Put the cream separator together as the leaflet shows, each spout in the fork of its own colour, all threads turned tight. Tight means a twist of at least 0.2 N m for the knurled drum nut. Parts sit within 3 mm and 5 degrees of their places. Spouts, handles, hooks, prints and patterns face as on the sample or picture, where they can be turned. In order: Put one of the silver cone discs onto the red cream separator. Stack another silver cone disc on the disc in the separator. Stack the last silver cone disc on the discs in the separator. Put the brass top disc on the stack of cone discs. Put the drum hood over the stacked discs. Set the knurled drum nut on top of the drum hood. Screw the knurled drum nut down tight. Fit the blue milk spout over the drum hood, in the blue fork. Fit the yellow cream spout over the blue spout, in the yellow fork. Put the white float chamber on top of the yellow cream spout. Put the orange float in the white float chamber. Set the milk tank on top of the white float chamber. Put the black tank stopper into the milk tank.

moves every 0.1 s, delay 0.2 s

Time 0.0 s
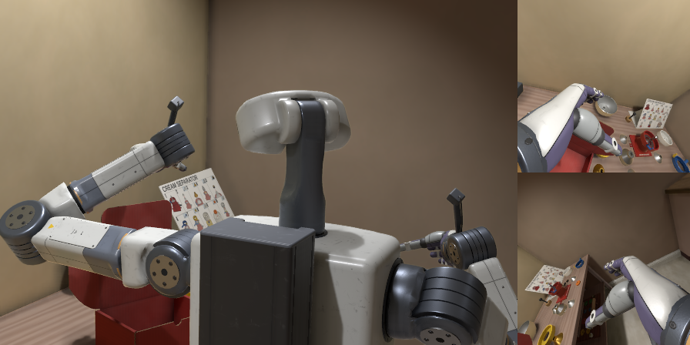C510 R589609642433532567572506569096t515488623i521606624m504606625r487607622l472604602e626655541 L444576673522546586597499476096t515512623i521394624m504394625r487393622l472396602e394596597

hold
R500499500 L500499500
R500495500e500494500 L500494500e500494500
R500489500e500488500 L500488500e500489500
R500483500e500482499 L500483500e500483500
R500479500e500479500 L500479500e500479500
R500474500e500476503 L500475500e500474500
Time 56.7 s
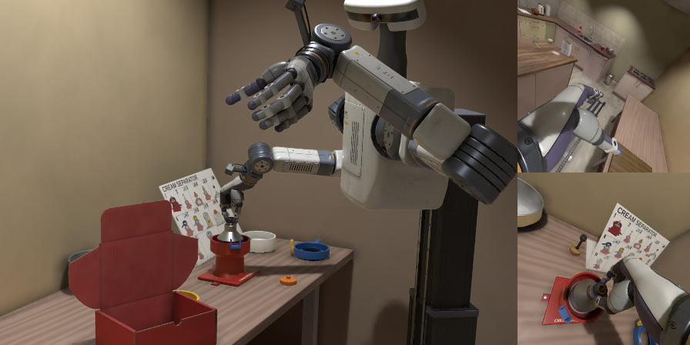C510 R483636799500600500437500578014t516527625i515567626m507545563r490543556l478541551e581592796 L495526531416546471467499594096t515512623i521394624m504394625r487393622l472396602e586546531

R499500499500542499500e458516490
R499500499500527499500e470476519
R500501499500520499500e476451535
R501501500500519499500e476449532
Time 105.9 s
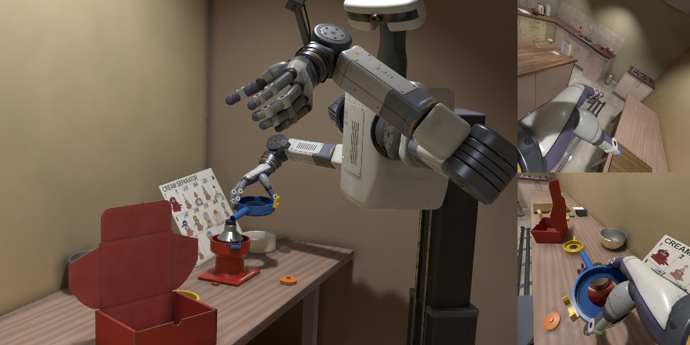C510 R499628814515587452408495462096t516479619i522611622m504610624r487607622l472602603e578586801 L495526531416546471467499594096t515512623i521394624m504394625r487393622l472396602e586546531

R482501484500480500500e469488511
R482501484500481500500
R482500484500481500500
R482500484500481500500
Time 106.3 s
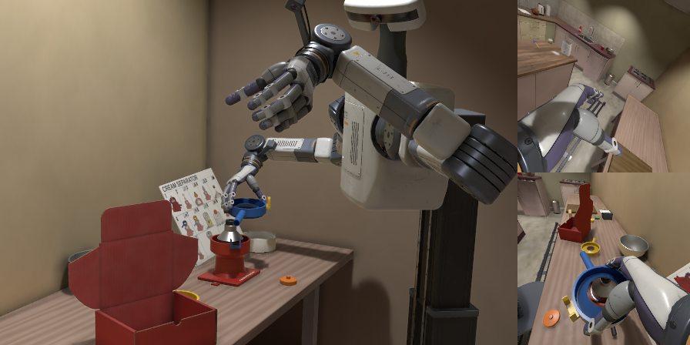C510 R494629808527587458421495439096t516479619i522611622m504610624r487607622l472602603e569582804 L495526531416546471467499594096t515512623i521394624m504394625r487393622l472396602e586546531

R482503484500480501500
R483508485500481501500
R487514488500485500500t496514503i497475505r502490502
R492522493500491500500
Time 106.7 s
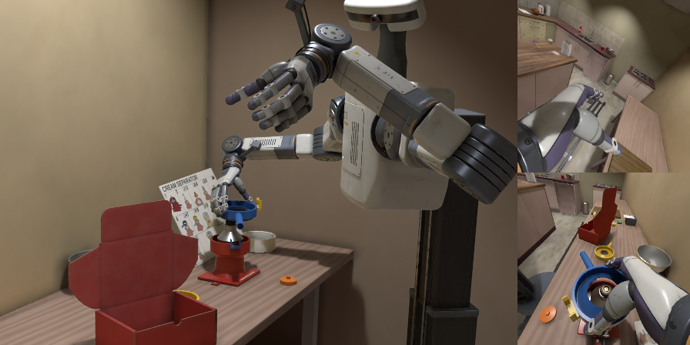C510 R486631801538587468444495418096t516479619i522611622m504610624r487607622l472602603e551578806 L495526531416546471467499594096t515512623i521394624m504394625r487393622l472396602e586546531

R497526497
R500524500
R501517501
R500509500
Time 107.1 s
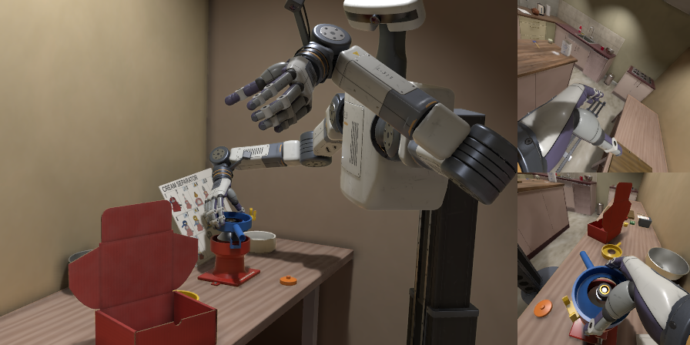C510 R484639799541587471450495413096t516479619i522611622m504610624r487606622l472602603e545582803 L495526531416546471467499594096t515512623i521394624m504394625r487393622l472396602e586546531

R500503499
hold
hold
hold
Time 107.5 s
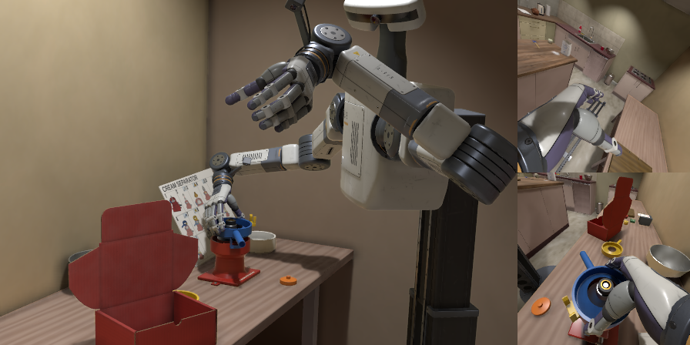C510 R484642799541587471450495413096t516479619i522611622m504610624r487606622l472602603e544585802 L495526531416546471467499594096t515512623i521394624m504394625r487393622l472396602e587546531

R499501500498500499500
R497504500496499497500
R496505499496499497500
R497505499
R500505500
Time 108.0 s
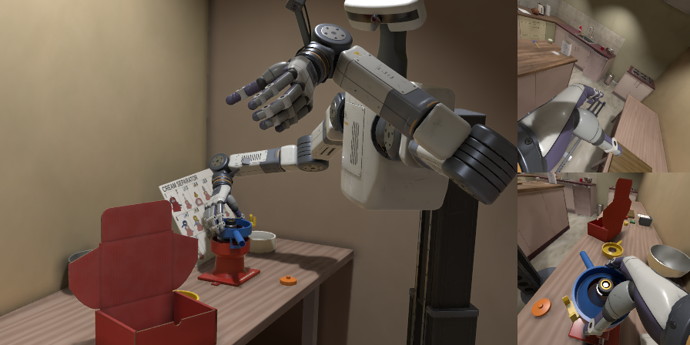C510 R484643799543585469451493413096t516479619i522611622m504610624r487606622l472602603e540586800 L495526531416546471467498594096t515512623i521394624m504394625r487393622l472396602e587546531

R501506500
R500506500500499500500
R500506500
R500506500
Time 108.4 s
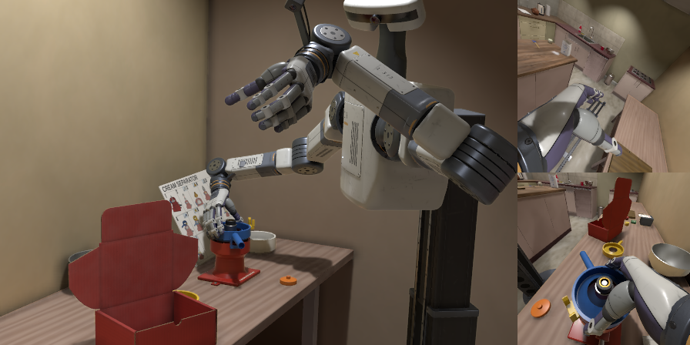C510 R483645799543584468451492413096t516479619i522611622m504610624r487606622l472602603e539587799 L495526531416546471467499594096t515512623i521394624m504394625r487393622l472396602e586546531

R500506500
R500505500
hold
R500500500
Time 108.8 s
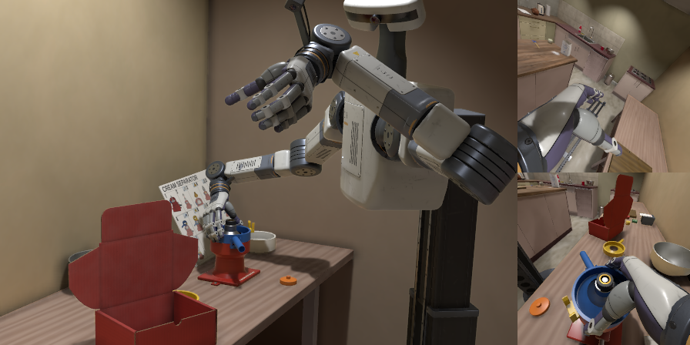C510 R483648799544584468451492413096t516479619i522611622m504610624r488606622l472602603e537588798 L495526531416546471467499594096t515512623i521394624m504394625r487393622l472396602e586546531

hold
hold
hold
hold
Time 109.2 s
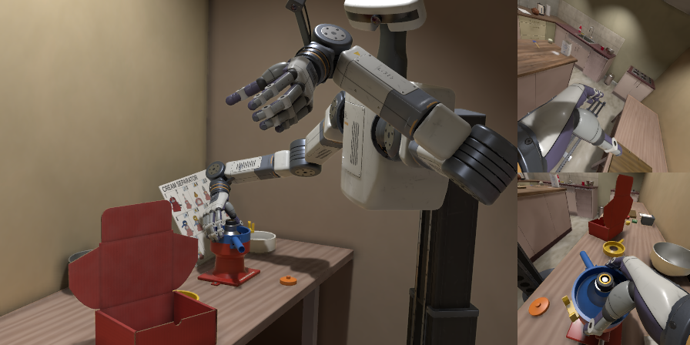C510 R483648799544584468451492413096t516479619i522611622m504610624r488606622l472602603e537588798 L495526531416546471467499594096t515512623i521394624m504394625r487393622l472396602e586546531

hold
Rt498512504i498483505m502491502r501494502
Rt499503501i499495502m501497501r500498501
Rt500499499i500501499m500501499r500501499l500501499
Rt499497498i500503498m500503498r500503498l500504498
Rt500495497i500505497m500506496r500506496l500507496
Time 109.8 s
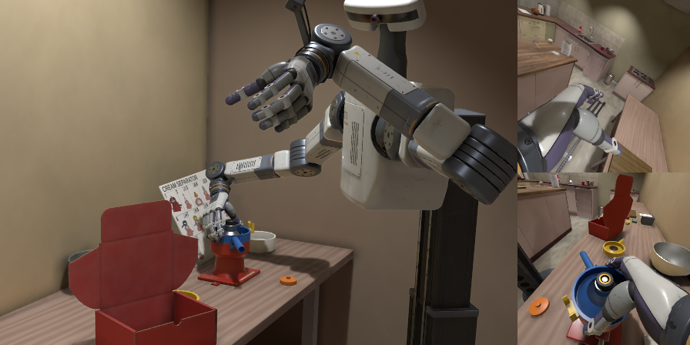C510 R483648799544584468451492413096t517478618i522612621m504611624r487607622l472602603e537588798 L495526531416546471467499594096t515512623i521394624m504394625r487393622l472396602e586546531

Rt500488491i499512490m500515488r500524483l499515488
Rt498488487i499513489m500511490r500518487l499514488
Rt497492490i499509492m500510491r500511491l499511490
Rt498496496i500504497m500504497
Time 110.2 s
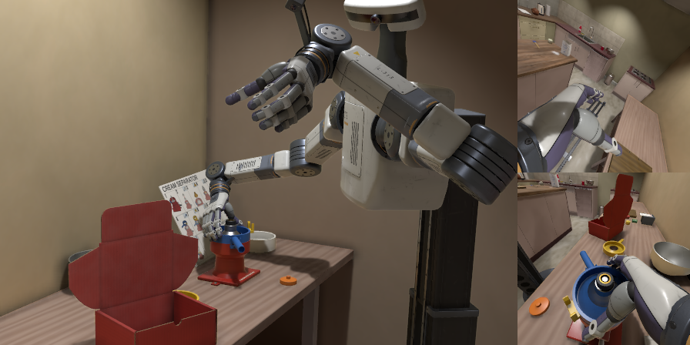C510 R483648799544584468451493413096t517471614i522621615m504622616r487623612l471614595e537588798 L495526531416546471467499594096t515512623i521394624m504394625r487393622l472396602e586546531

Rt500500499l500503497
Rt501500500
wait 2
Rt500501501
R500498500
R497491502
R494482503t500501501
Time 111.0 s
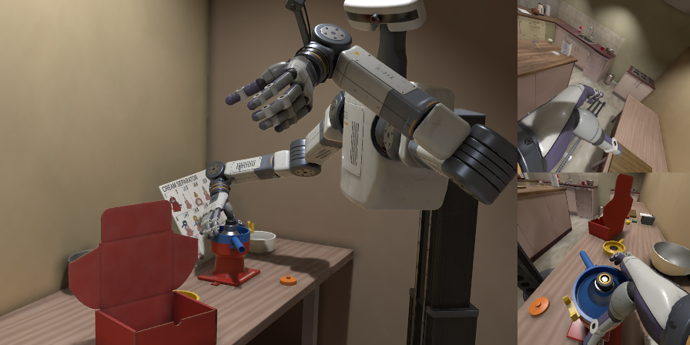C510 R483648799544584468451493413096t515464606i521627609m504628611r487628607l470623586e537588798 L495526531416546471467499594096t515512623i521394624m504394625r487393622l472396602e586546531

R488471501500499501500t500502502
R484467494500497501500t500499499i500503497m500503497r500503497l499502497
R480474475501493503500i500503498
R477486457502489504500m500502498
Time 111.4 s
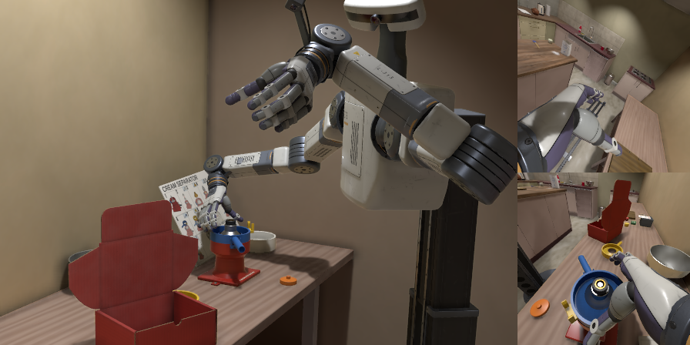C510 R481641799544584469452492413096t515465607i521627609m504628611r487628607l470623586e536586799 L495526531416546471467499594096t515512623i521394624m504394625r487393622l472396602e586546531

R477497448503487505500
R477504447503487506500
R477511447502487506500
R478517449501487506500
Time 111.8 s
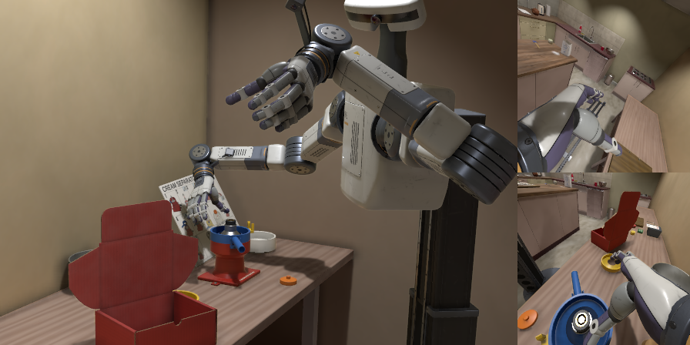C510 R471634782542588479467493406096t515464606i521630607m504631608r487631604l470623586e532589795 L495526531416546471467499594096t515512623i521394624m504394625r487393622l472396602e586546531

R478521451501487506500
R479524452501487507500
R480527453501487507500
R481530454501487507500
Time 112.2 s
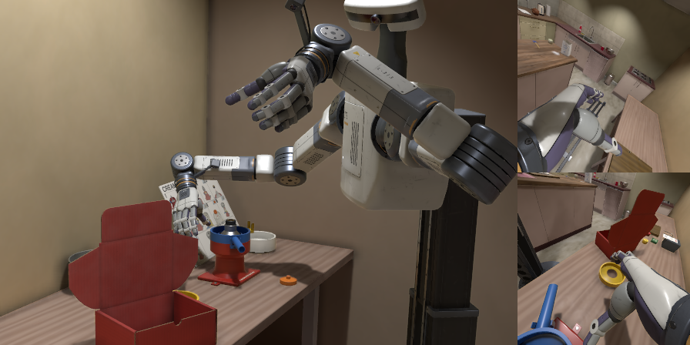C510 R463640763539591488484493401096t515464606i521630607m504631608r487631604l470623586e525595788 L495526531416546471467499594096t515512623i521394624m504394625r487393622l472396602e586546531

R482532457500487506500
R483534460500487506500
R485536463500488506500
R487534468500489506500
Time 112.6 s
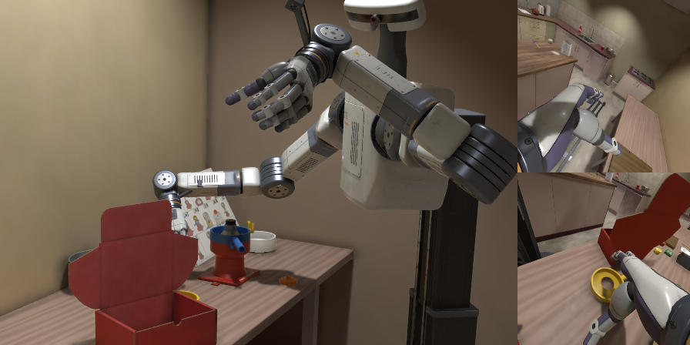C510 R455653745532595495504494400096t515464606i521630607m504631608r487631604l470623586e515600775 L495526531416546471467499594096t515512623i521394624m504394625r487393622l472396602e586546531

R491526477500492505500
R494517485500495503500
R497508494500498502500
R499502499500499501500
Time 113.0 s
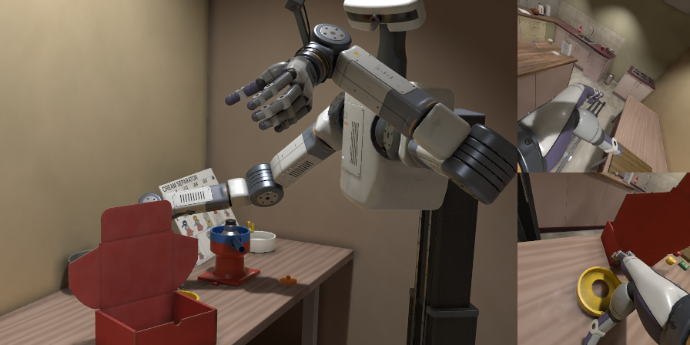C510 R450667730525597500521494402096t515464606i521630607m504631608r487631604l470623586e506603760 L495526531416546471467499594096t515512623i521394624m504394625r487393622l472396602e586546531

R500500501
hold
Rt500501501i500497502m500499501r500499501l500501500
R502503498t500502502r500497503
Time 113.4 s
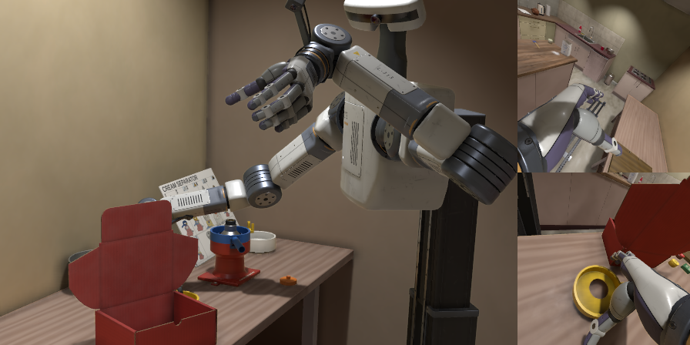C510 R449668730523597500523495403096t515464606i521630607m504631608r487631604l470623586e505603759 L495526531416546471467499594096t515512623i521394624m504394625r487393622l472396602e586546531

R504509495t500508506i500494503m500497501
R506514493t500503503i500498502m500498501
R506517493t500508506i500495503m500496502r500497503l501498503
R504516495t500500502i500498503m500496504r500495504l501498502
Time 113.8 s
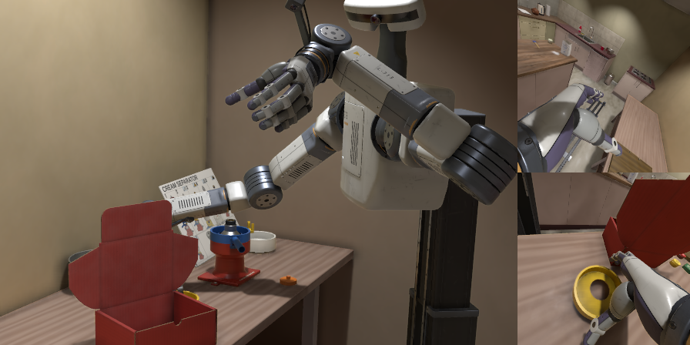C510 R450672728524597500522495403096t515469610i521625610m504628609r487628607l470623585e506604758 L495526531416546471467499594096t515512623i521394624m504394625r487393622l472396602e586546531

R502513498t500501502i500497503r500495504l501498503
R501508500t500500501i500497503m500497504r500495504l501495505
Rt500502501i500495504m500496504r500495504l501495505
Rt500497498i500495504m500495504r500495504
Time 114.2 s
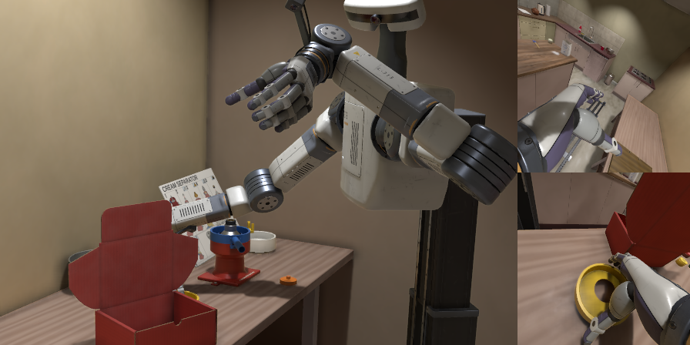C510 R452677727524597500522495403096t515470613i521622614m504624613r487622611l471619590e506605756 L495526531416546471467498594096t515512623i521394624m504394625r487393622l472396602e586546531

R500501500i500495504m500494504r500495504l500496504
Ri500494504m500495504r500495503l500495504
Rt500499499i500498501m500495504r500494503l500495504
Rm500495503r500494503l500495504
